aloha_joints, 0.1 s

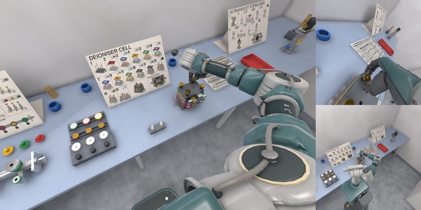R joints 49 62 -63 84 35 -83 100, 544 -478 133, 0 -1 -100, 27 -96 1, 31, tips 15 24 124, 24 69 126, 7 70 125, -10 40 62, -22 40 55. Torso joints 803. Base. Head -27 55. Camera 117 -38 713, 51 -26 -82, -45 -89 0
[0.860, 1.089, -1.093, 1.469, 0.610, -1.454, 1.738, 0.32, 0.015, 0.024, 0.124, 0.024, 0.069, 0.126, 0.007, 0.070, 0.125, -0.010, 0.040, 0.062, -0.022, 0.040, 0.055, 0.803, 0.000, 0.000, 0.000, -0.468, 0.961]

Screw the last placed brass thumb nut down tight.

[0.803, 1.223, -1.102, 1.557, 0.649, -1.110, 1.402, 0.32, 0.015, 0.023, 0.124, 0.024, 0.070, 0.126, 0.007, 0.070, 0.125, -0.010, 0.040, 0.064, -0.021, 0.039, 0.059, 0.803, 0.000, 0.000, 0.000, -0.467, 0.960]
